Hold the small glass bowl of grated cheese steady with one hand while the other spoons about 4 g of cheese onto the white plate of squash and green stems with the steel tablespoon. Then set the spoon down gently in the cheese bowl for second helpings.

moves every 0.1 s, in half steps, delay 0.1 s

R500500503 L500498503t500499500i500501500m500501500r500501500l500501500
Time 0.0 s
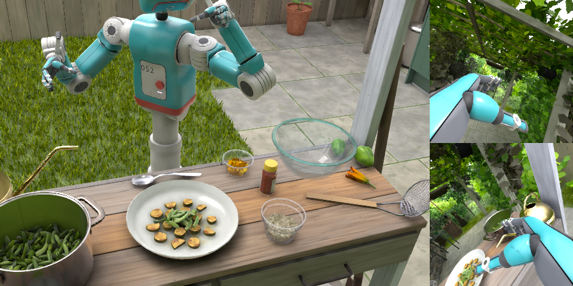C535 R408655540578514439438512423063t510492581i514569582m503570583r492570580l481569568e397690608 L501597514437499422430543557063t510508581i514431582m503430583r492430580l481431568e538650543

L504504502t500488501i500512501m500512500r500512500l500509504
L509512498501498501500t500487501i500513501
L520526493505494503500t500487500i500512500m500512500r500512500l500508503
L534542484510490502500t500493500i500505500m500504500r500506500l501508502
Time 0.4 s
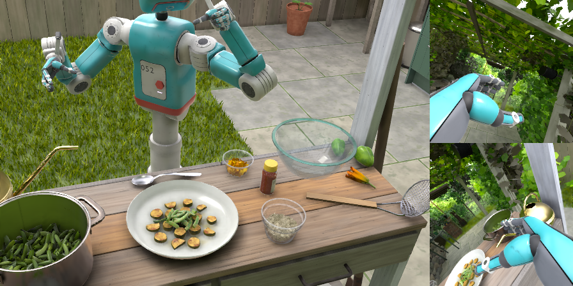C535 R408655540578514439438512423063t510492581i514569582m503570583r492570580l481569568e397690608 L502599513438499422429542556046t510497582i514442583m503441583r492440580l481439571e539651544

L544556477511486503500t500488499i500505500m500504500r500506500
R500498503 L554570471515482505500t500497500m500505500l500505500
L561580467519480507500t501484497i500508499m500505499r500503500
L566582468519480507500t500502500i500501500m500503500
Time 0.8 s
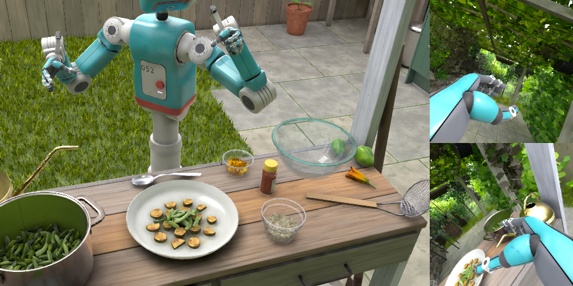C535 R408655540578514439438512423063t510492581i514569582m503570583r492570580l481569568e397690608 L512612507446506416422534552031t510488582i514448583m503446583r492447580l482446572e540662546

L565580471518480508500
L562580474519478510500
L562580474521478508500i500499500
L564580475521478508500
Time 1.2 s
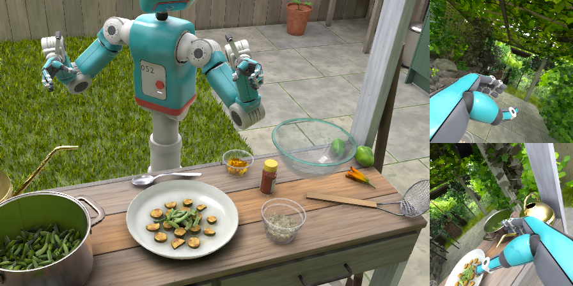C535 R408655540578514439438512423063t510492581i514569582m503570583r492570580l481569568e397690608 L527630500459515410413522543031t510489582i514448583m503448583r492448580l482447572e535679550

L562580477522478510500
L561580478522478510500
L559582479521478511500e493524525
L559584479521480511500
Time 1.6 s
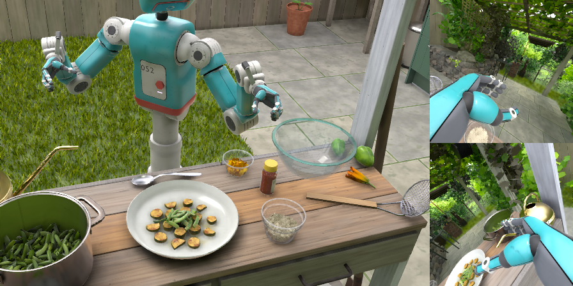C535 R408655540578514439438512423063t510492581i514569582m503570583r492570580l481569568e397690608 L540648494472527408406510532032t510490582i514448583m503448583r492448580l482447572e531688556

L556584479521480511500
L555586481522480510500
L552588480522480510500
L552588480521480511500
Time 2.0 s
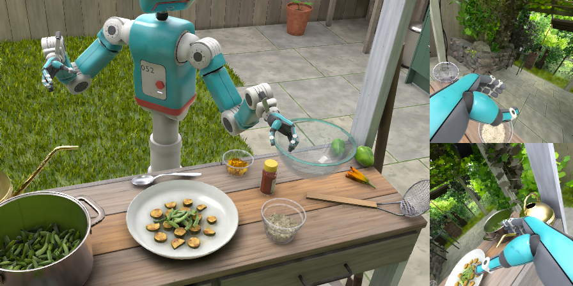C535 R408655540578514439438512423063t510492581i514569582m503570583r492570580l481569568e397690608 L553667490483540410402498518032t510490582i514448583m503448583r492448580l482447572e530691560

L549588480521482511500e499498496
L545588481519482510500e500494492
L541584483519484510500
L538582482518486508500
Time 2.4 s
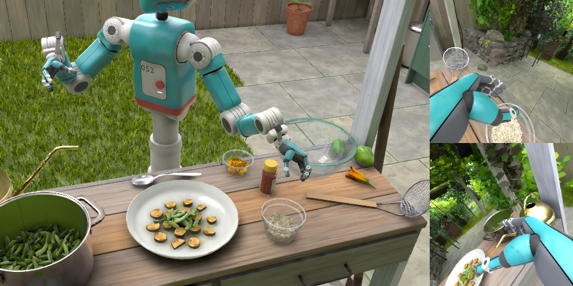C535 R408655540578514439438512423063t510492581i514569582m503570583r492570580l481569568e397690608 L563687485491552415401489504032t510490582i514448583m503448583r492448580l482447572e529692560

L532572485515488508500
L526560487511490506500
L519544491510492505500
L511528498
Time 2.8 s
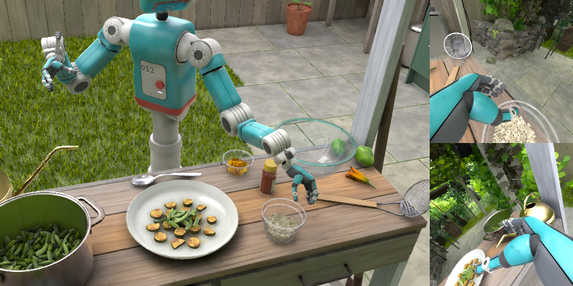C535 R408655540578514439438512423063t510492581i514569582m503570583r492570580l481569568e397690608 L570702481495560420402484494032t510490582i514448583m503448583r492448580l482447572e529689555

L504512502503498500500
L501502501501498501500
L500498503
hold
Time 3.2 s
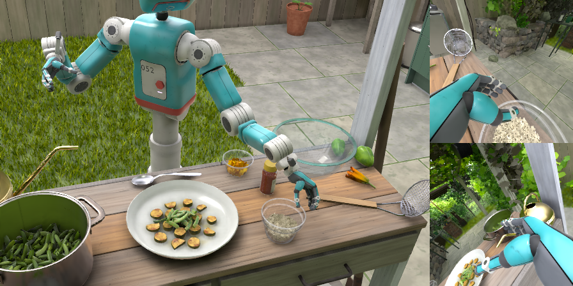C535 R408655540578514439438512423063t510492581i514569582m503570583r492570580l481569568e397690608 L571705481495562422402483492032t510490582i514448583m503448583r492448580l482447572e529687553

hold
hold
hold
L498496507
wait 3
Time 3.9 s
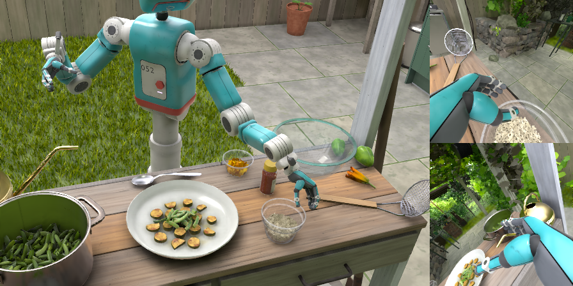C535 R408655540578514439438512423063t510492581i514569582m503570583r492570580l481569568e397690608 L571705481495562422402483492032t510490582i514448583m503448583r492448580l482447572e529688554

L497504503t500495500i500506500m500505500r500505500l500506500
L497514503
L497526505t500495500i500506500m500505500r500505500l500506500
L497532505t500496500i500506500m500505500r500505500l500506500
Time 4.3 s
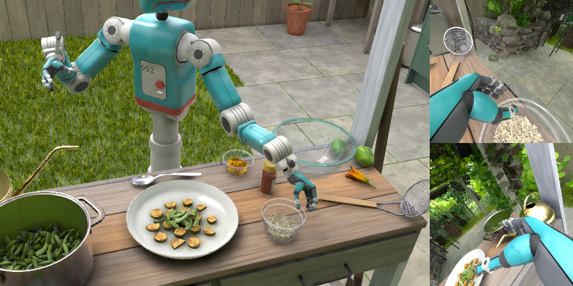C535 R408655540578514439438512423063t510492581i514569582m503570583r492570580l481569568e397690608 L571707481495562422402483492023t510486582i514453583m503452583r492452580l482452572e528688554

L497532505t500496500i500506500m500505500r500505500l500505500
L496528504t500496500i500506500m500505500r500505500l500505500
L496516504t500496500i500507500m500505500r500505500l500505500
L498504504t500496500i500506500m500505500r500505500l500505500
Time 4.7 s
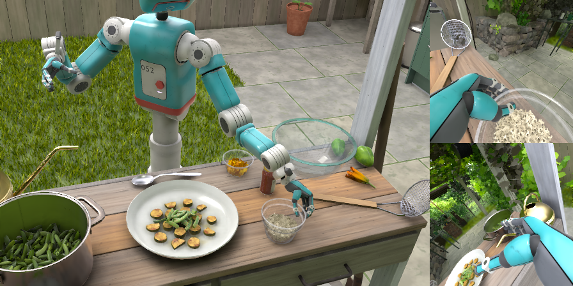C535 R408655540578514439438512423063t510492581i514569582m503570583r492570580l481569568e397690608 L571714481495562422402483492013t510482582i514460583m503458583r492457580l481458572e527689554

Lt500495500i500507499m500505500r500506500l500505500
L500498503t500495500i500506499m500506500r500506500l501505500
Lt500495500i500502499m500506500r500506500l501505500
Lt500498499i500502499m500501499r500507500l501505500
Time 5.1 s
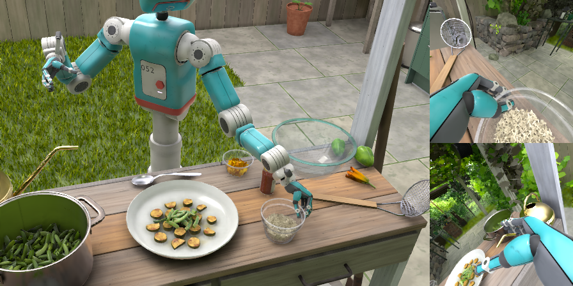C535 R408654540578514439438512423063t510492581i514569582m503570583r492570580l481569568e397690608 L571714481495562422402483492003t510478582i514465583m503464583r492464581l482464572e527689554

Lt502482492i499511495m500503497l500505500
Lt505468479i498519489m501507495l500503500
Lt507462468i497523484m501510494
Lm500508495
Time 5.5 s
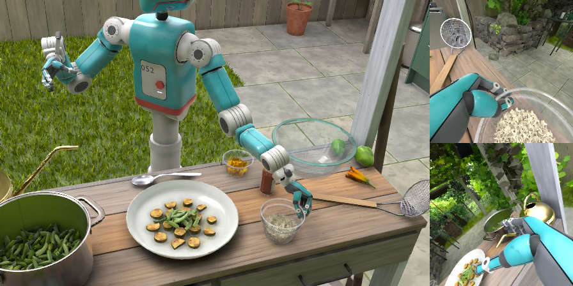C535 R408655540578514439438512423063t510492581i514569582m503570583r492570580l481569568e397690608 L571714481495562422402483492000t512474581i515467583m504467581r492469581l482469572e527689554

Lt505467474i496525484m499510495r502508496l501501500
Lt503474483i497522487m500507496r502508496
hold
L498490504t504470479i497523486m500508496
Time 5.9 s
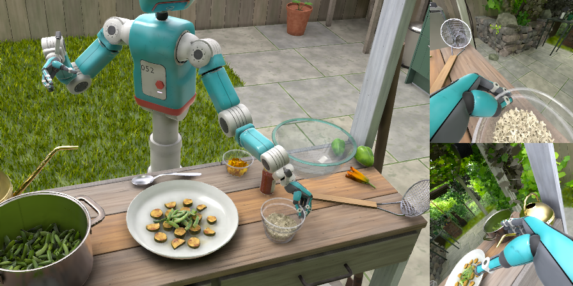C535 R408655540578514439438512423063t510492581i514569582m503570583r492570580l481569568e397690608 L571714481495562422402483492000t511474581i514466583m504468581r491470581l482470572e527689554

L498480504500500503500t505467474i497524484m499509494r503508496
L500466503500500506500t506464469i496526482m499510493
L500452503498500507500r504509495
L498444504498500510500
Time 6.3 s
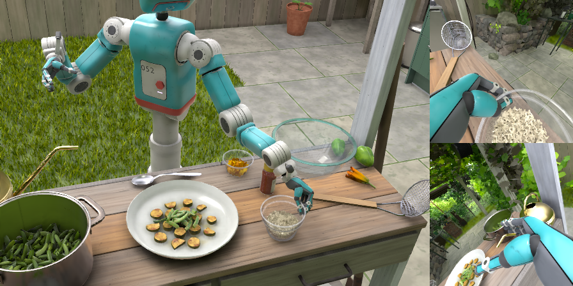C535 R408655540578514439438512423063t510492581i514569582m503570583r492570580l481569568e397690608 L571709481494562422402480492000t510474581i514467583m503468581r491469581l483470572e528689554

L500444506498500510500r503510494
L500456506498500507500
L498472504
L500486503500500503500
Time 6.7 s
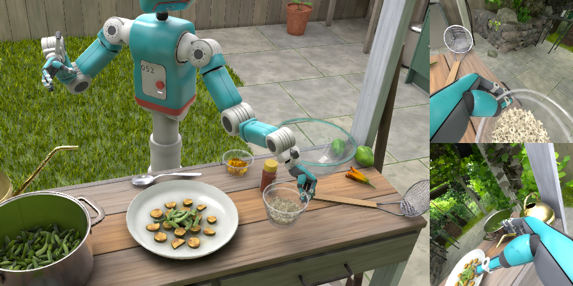C535 R408655540578514439438512423063t510492581i514569582m503570583r492570580l481569568e397690608 L571700482491561421403475492000t511474581i514467583m503468581r492470581l483470572e529687553

L500492503
hold
hold
Rt500505501i500496501m500494500r500494500l500496502 L493496507499504501500e505502506
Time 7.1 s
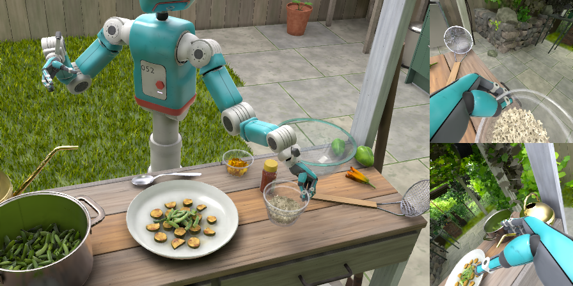C535 R408655540578514439438512423063t510492581i514569582m503570583r492570580l481569568e397690608 L571699481490561421404475492000t511474581i514467583m503468581r492470581l483470572e529686553

Rt500512501i500488501m500488500r500488500l500491504 L484494509499508501500
R501502504501500499500t500512500i500487500m500488500r500488500 L469490514497516500500
R504506502504498496500t500511500i500490500m500488500r500488500l500493503 L455486516496526501500
R509512498510496494500t500508500m500495500r500495500l500492501 L442482519496532501500
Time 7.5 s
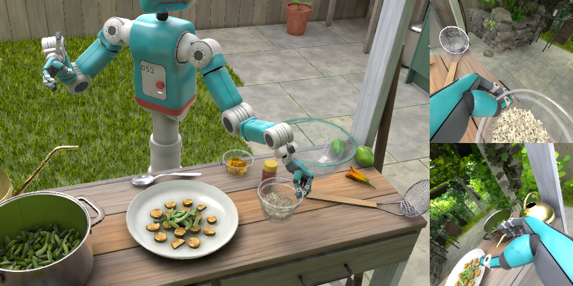C535 R408655540578514439438514423044t510504582i514557583m503559583r492559580l481561571e397690608 L566698483483560422403475501000t511474581i514467583m503468581r492469581l483470572e530688555

R513516494515496492500t500505500i500496500m500495500r500495500 L436480522496536501500
R516522491519496491500t500507500m500499500 L429482520497538500500t506465470i496525483r502510494
R519526488523496490500t501519496i500489499m500495499l500499500 L427484517497538500500
R521528487525498492500t500506499i500497499m500498499 L424484514499540501500
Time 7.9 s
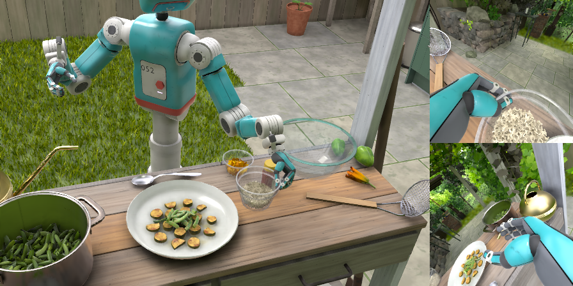C535 R412659538581516444441527423032t510511582i514553583m503553583r492553580l481553572e397690607 L552694487464558427407475527000t510474581i514467583m503468581r492469581l483470572e528693561

R522530489526500493500t500496500i500501500m500499500 L421486514500540503500
R522532489526502496500 L418488514500538503500e498504510
R522534489526502499500 L417488512500538500500
R522534491525506501500 L414490509500540500500
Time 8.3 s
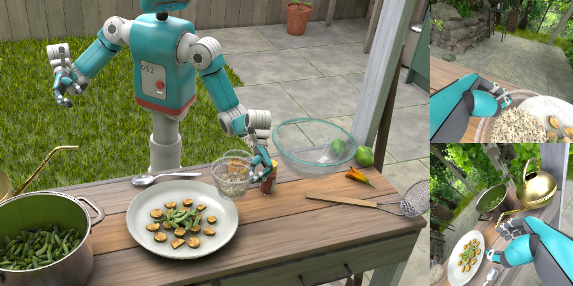C535 R417666534582523447443543430030t510512582i514552583m503552583r492552580l481553572e397689604 L534692489444558440418475552000t510474581i514468583m503468581r493469581l483470572e527695564

R522536491525508504500 L412492509501540501500
R520536490524510506500 L410492507500538503500
R519536491522514507500 L407494507499538501500
R519536494519516510500 L406494506500540500500
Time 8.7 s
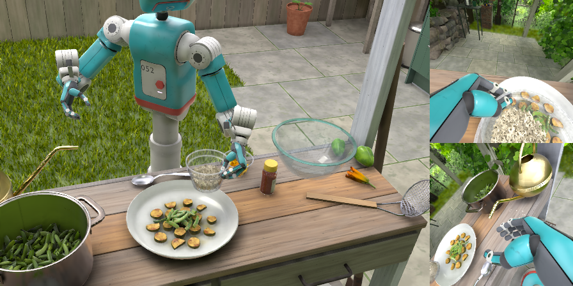C535 R421674532577535448437553443032t510510582i514552583m503552583r492552580l481553572e398689600 L515691491430557458436475573000t510474581i514468583m503468581r493469581l483470572e525696564

R517536495516516512500e518510481 L405496507501540501500
R514536495512518513500 L405498507501538501500
R512534495510520515500 L402500507500538500500
R512534495506520516500 L399500504500538500500
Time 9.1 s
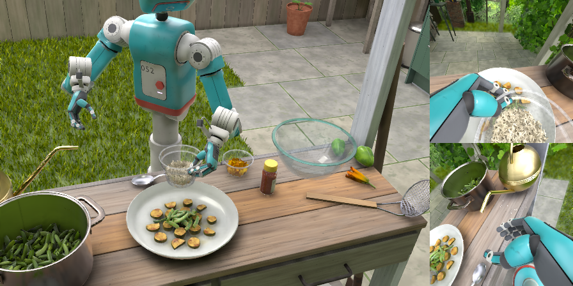C535 R424683530566548443426553458032t510510582i514552583m503552583r492552580l481553572e401690597 L495691492421558480459475588000t510474581i514468583m503468581r493469581l483470572e522696561

R509534495503520516500e510504494 L399502504501538501500t506465471i496524484r502510493
R507532496502520517500e502498496 L398502505501538501500
R507530496498520518500e492488494 L396504507500538500500
R509528498495520518500e463458485 L395506505500538500500
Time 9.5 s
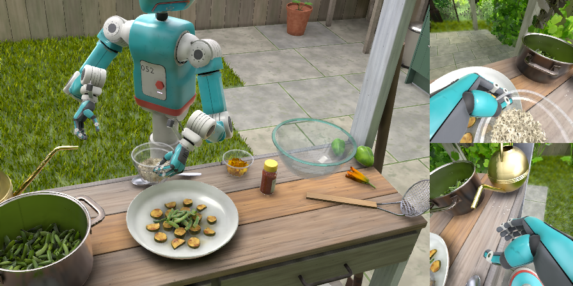C535 R426690528551557435415543471032t510510582i514552583m503552583r492552580l481553572e403691595 L473692493418558503485475596000t510474581i514468583m503468581r491469580l483470572e515695555

R509528498493520517500e440420468 L396508504501538501500
R503528497493518517500e445396453 L398510505501538501500
R499530499491518516500e469392444 L403514506500536500500
R497526503489516515500e492408449 L420520504500530500500
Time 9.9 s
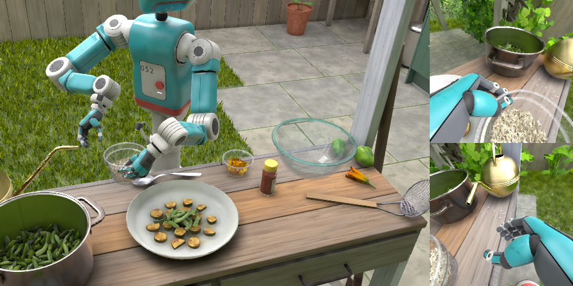C535 R427696526534559426407531482032t510510582i514552583m503552583r492552580l481553572e394677589 L450695494422557526513475596000t510474581i514468583m503468581r491469580l483470572e504692548

R497520503491514514500e511438455 L442528504500522500500
R499512501495510510500e515464468 L467538505500512500500
R501506501497504505500e511482482 L486546505500506500500r504511493
L497546505e501498499
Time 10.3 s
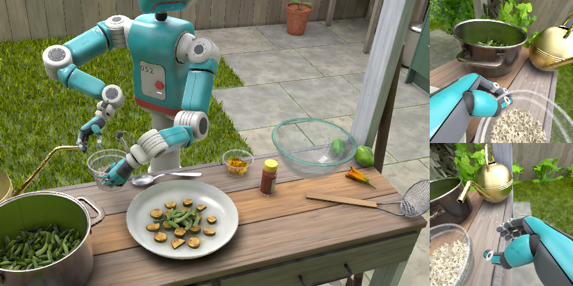C535 R426700525522556420403522489032t510510582i514552583m503552583r492552580l481553572e394663580 L439702494427558536526475593000t510474581i514468583m503468581r491469580l483470572e496689545

R501502504 L501540504e504498496
R500500503500500500500 L503526503
L503514503
hold
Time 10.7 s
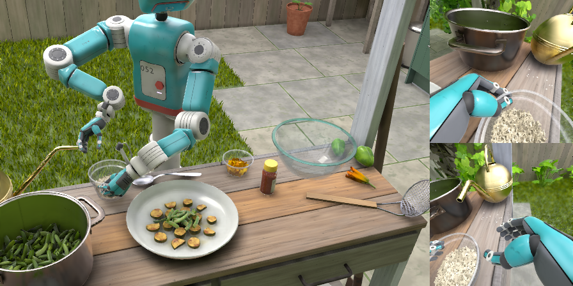C535 R426700525522556420403521489032t510510582i514552583m503552583r492552580l481553572e395662580 L439710494427558536527475593000t510474581i514468583m503468581r491469580l483470572e496690546

L501500504
hold
hold
hold
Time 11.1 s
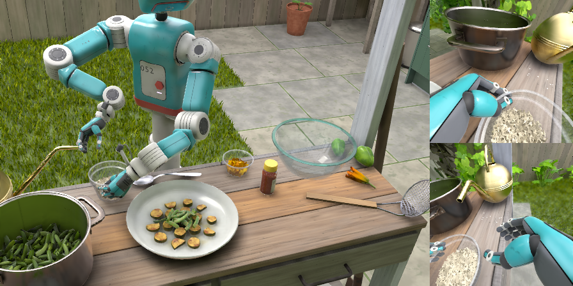C535 R426700525522556420403521489032t510510582i514552583m503552583r492552580l481553572e395662580 L439711494427558536527475593000t510474581i514468583m503468581r491469580l483470572e496690546

hold
R502498506
L503496503
Lt506465472m501510493r504512492
hold
L501496504
hold
R501500501
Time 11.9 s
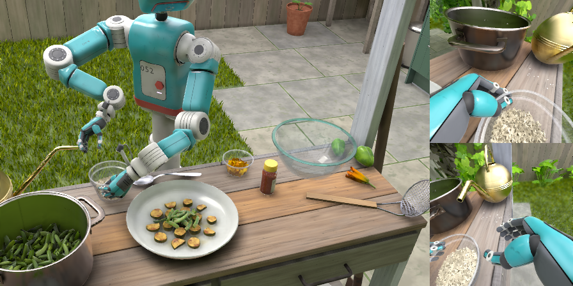C535 R426700526522556420403521489032t510510582i514552583m503552583r492552580l481553572e395662580 L439711494427558536527475593000t510474581i514468583m502469581r491469580l483470572e496690546

R503500495 L501498504
R504502483 L501500504
R505504469 L501504504
R505506461 L501504504
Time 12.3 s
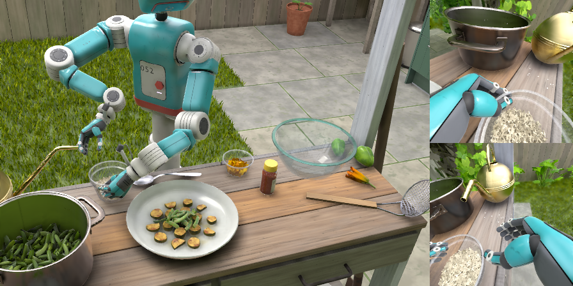C535 R427701523522556420403521489032t510510582i514552583m503552583r492552580l481553572e396662579 L439711495427558536527475593000t510474581i514468583m502469581r492469580l483470572e496690546

R505508455 L501504504
R505512455 L501504504
R505514458e530498476 L501504504501500499500
R505510469e528494478 L501502504
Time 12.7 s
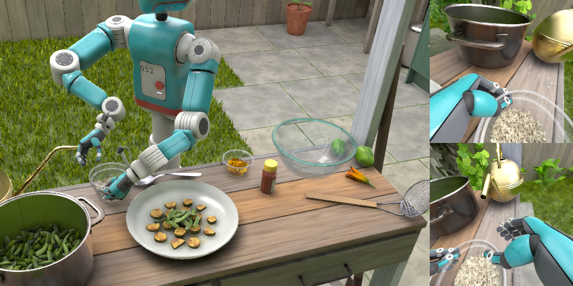C535 R428703513522556420403521489032t510510582i514552583m503552583r492552580l481553572e401663575 L439713495427558536527475593000t510474581i514468583m502469581r492469580l483470572e496690546

R502506482e521494484 L501500504
R500502492e513498491
Re506498495 L501498504
hold
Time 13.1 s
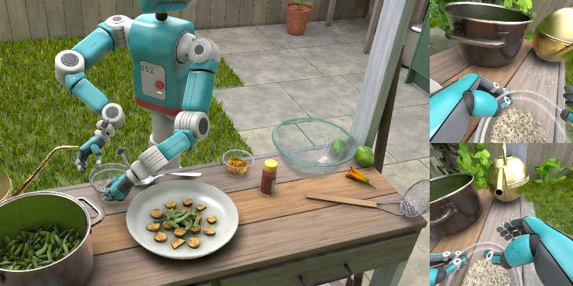C535 R429705508522556420403521489032t510510582i514552583m503552583r492552580l481553572e405662571 L439713495427558537527475593000t510474581i514468583m502469581r492470580l483470572e496690547

hold
hold
R500500503
Rt500505500i500495500m500495500r500495500l500496500 Lt504471482i497519489m501508495r502508495
R500508503499500501500 L498498504t501489496i499507497m501503498r501503498
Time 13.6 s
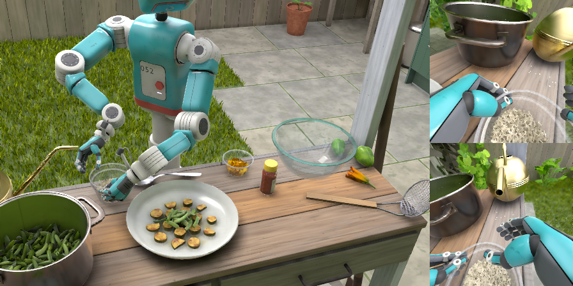C535 R428705508522556420403521489032t510510582i514552583m503552583r492552580l481553572e405662571 L439713494427558537527475593000t510474581i514468583m502469581r492470580l483470572e496690546

R501518501500500503500i500495500m500495500r500495500 Lt500501500i500499500m500499500r500499500l500499500
R504530502500500503500t500504500i500495500m500495500r500495500l500496500 L501498504t500503500i500497501m499497500r499497500l499497500
R504536502498500504500t500504500i500495500m500495500r500495500l500496500 Lt500504500i500495501m499495500r500495500l499495500
R501532501498500504500t500504500i500495500m500495500r500495500l500496500 Lt500516500i500480499m499483501r500479499l498479501
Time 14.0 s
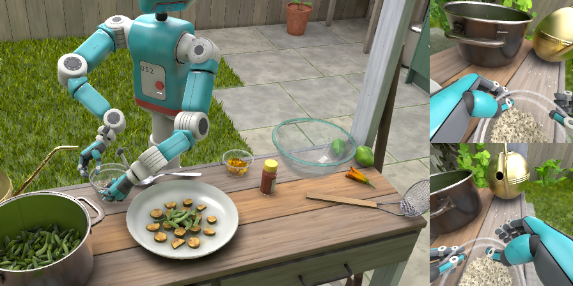C535 R429710508520556420403519489020t510516582i514545583m503545583r492546580l481548572e407664571 L439714494427558537527475593002t511477582i515465584m502466581r491467580l482469572e496690546

R501522501500500503500t500504500i500494500m500495500r500495500l500495500 Lt499514500i499482499m499482500r500481500l499481501
R500510503t500504500i500494500m500495500r500495500l500494500 L500496506t499510500m500485501r500487500l500485500
Rt500504500i500494500m500495500r500494500l501494500 L498492504i499495499m501494500r500495500
Rt500504500i500494500m500495500r500494500l501494500 L500478503l501496499
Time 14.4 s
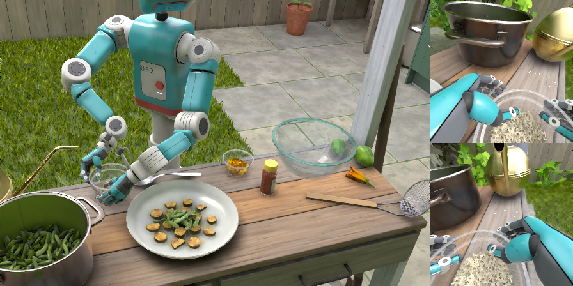C535 R429714507520556420402517488009t510520582i514539583m503539583r492540581l481542572e409668570 L439713495427558537527474593033t510490582i514447583m502448582r491449580l481449573e496690546

Rt500505500i500494499m500495500r500494500l500494500 L501462504i500501500
Rt500505500i500499499m500495500r500495500l500494500 L504448507i500501500
L509438510499498496500
Rt501514494i499490496m500497498r500495500l501494500 L526434517499496487500
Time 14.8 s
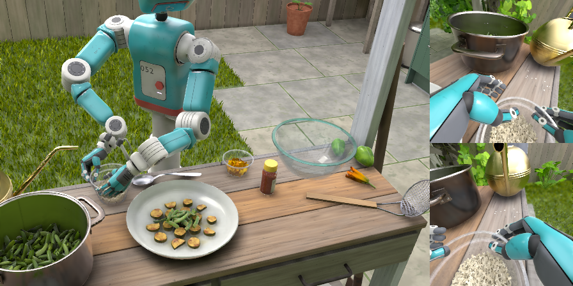C535 R429714507520556420402517488001t510524583i514536583m503534583r492533581l481535573e409668570 L440705495427558537526474593033t510490582i514448583m503448582r491448580l482446572e497690546

Rt504527483i498481491m501493495 L542434527500496482500
Rt506535471i498476486m501489492 L559442530497492473500
Rt505533473i497476485r502493496 L569456532495490467500
Rt504529478i497477487 L572478535494488466500
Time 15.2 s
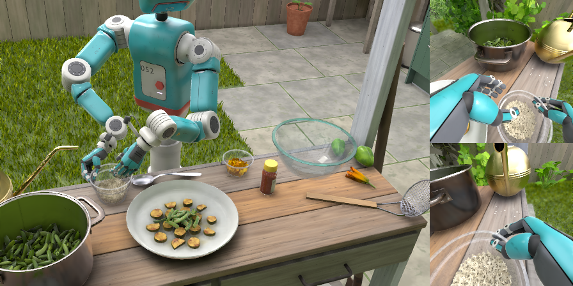C535 R429714507520556420402517488000t511528581i514535583m504533583r491530581l482530573e409668570 L450693499436570532517472595033t510490582i514448583m503448582r491448580l482446572e503688544

Rt503525483i498479489m500491494 L569498538492486467500
Rt503527481i497479488r502494497 L564514539491484468500
Rt504530477i497477486m501490494 L561528545489484467500
Rt505533472i497475483m501489493r503494497 L556538554488484468500
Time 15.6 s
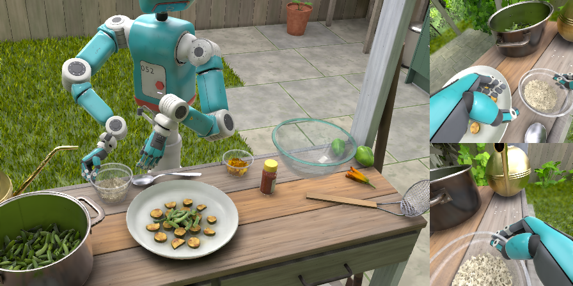C535 R429714507519556420402517488000t511527581i514534583m503533582r491529581l482530572e409668570 L465694507452585521500476597033t510490582i514448583m503448582r491448580l482446572e514689546

Rt506534470 L552546561486482469500
Ri497474482r503493496 L547554568485480471500
Rt504529479i497479487m501492495r503494496 L542556575486480472500
L537554577486482475500
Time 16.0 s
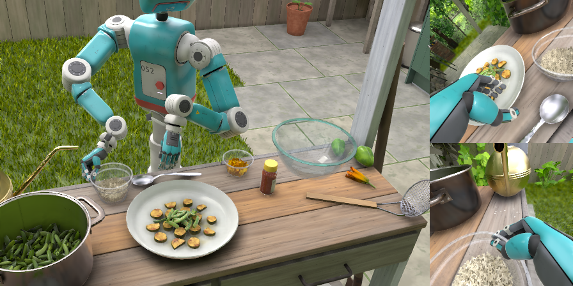C535 R429714507519556420402517488000t511527581i514534583m502532582r491529581l482530572e409668570 L477705519471595506482488598033t510490582i514448583m503448582r491448580l482446572e525693557

Rt505532474i497476484m501491494 L531550574487484479500
Rt506534470i497475482m501490493r503493496 L521536556491488484500
L511522536494492490500
L503510516
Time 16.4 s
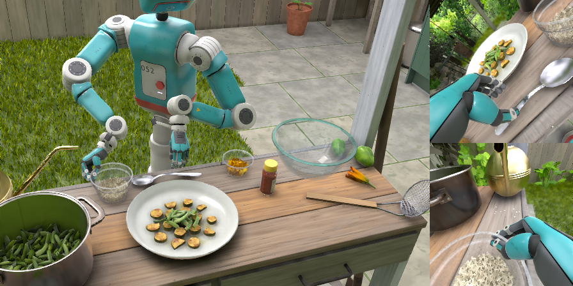C535 R429714507519556420402517488000t511527581i514534583m503532582r491529581l482530572e409668570 L483714532484599496471499596033t510490582i514448583m503448582r491448580l482446572e531695569

Rm501490494
hold
hold
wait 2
Rt505533471i497474482
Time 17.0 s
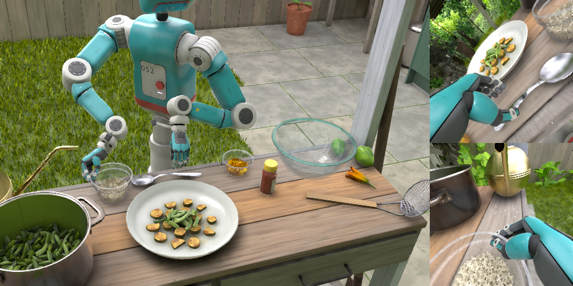C535 R429714507519556420402517488000t511528581i514534583m503532582r492529581l482530572e409668570 L483715533485599495471500596033t510490582i514448583m503448582r491448580l482446572e532695570

R496498504
hold
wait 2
Lt500501500i500498500
Lt500509501i500489499m500494501r500497500
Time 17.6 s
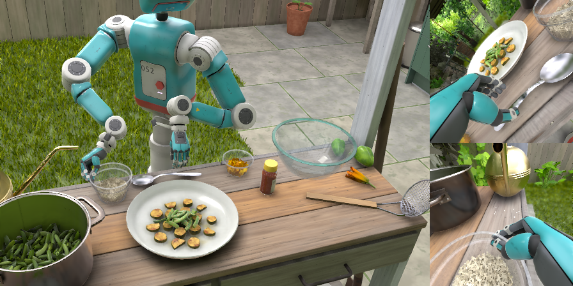C535 R429714507519556420402517489000t511528581i514534583m503533582r492529581l482530572e409668571 L483715533485599495471500596033t510490582i514448583m503448582r491448580l482446572e532695570

Lt500522497i500476494m500482498r500488499l499494499
Lt500529491i500472490m500471492r500475495l499484494
Lt499526487i500475488m500472489r501473492l498477488
Lr501476489l498478485
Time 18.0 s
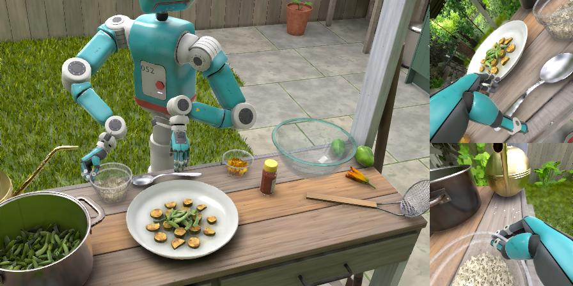C535 R429714507519556420402517489000t511528581i514534583m503533582r492529581l482530572e409668571 L483715533485599495471500596063t510514579i514423577m502427579r491431579l481436570e532695570

Rt505533473i497473481r502492495 Lt501507493m500490494l499485488
Lr500492495l500492492
Ll500497496
Lt491492506i501506506m500507507r499508507l499507507
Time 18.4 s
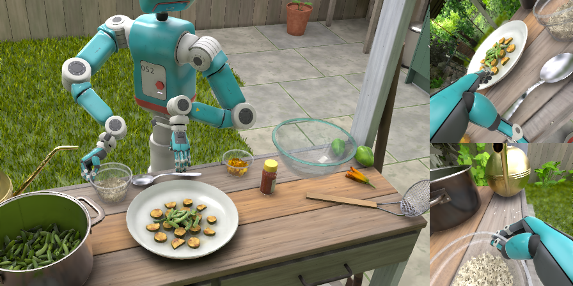C535 R429714507519556420402517489000t511528581i514534583m503532582r493529581l482530572e409668571 L483715533485599495471500596063t510525570i514413570m502413571r492412569l480418555e532695570

Lt491485510i501509507m500512507r499517509l500509509
Lt494481511i501517509m500515507r499518508l500510509
Lt501475507i500519507m499515505r500519506l500515509
Lt504475503i500519505m499517503r500518503l497517508
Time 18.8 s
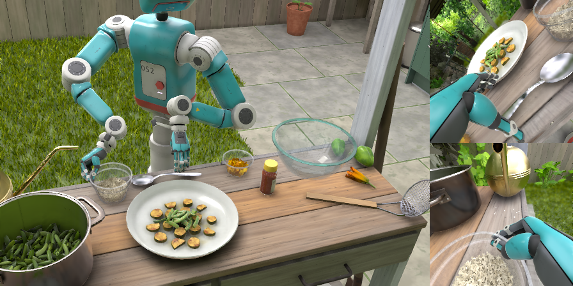C535 R429714507519556420402517488000t511528581i514534583m503532582r493529581l482530572e409668571 L483715533485599495471500596063t502510580i515425578m502425578r491428578l480429566e532695570

Lt503482501i499517503m500519500r501516502l497518506
Li499515502m501519499l500518503
Lm501518496l504517501
Ri497473480m501491494r501493495 Lm501517494l506516499
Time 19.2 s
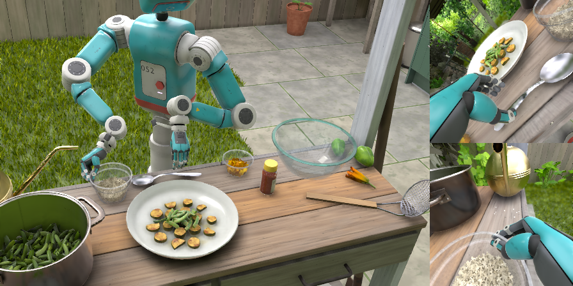C535 R429714507519556420402517488000t511528581i514534583m503532582r493529581l482530572e409668571 L483715533485599495471500596032t506489582i514446583m502447580r492446580l479453575e532695570

Lm501516493l506514497
Lm501514491
Rt504530477i497474482m501492496r501494496 Lm500512490l503506498
Rt502526484i497477486m502494497r500495497 Lm500511489l502505497
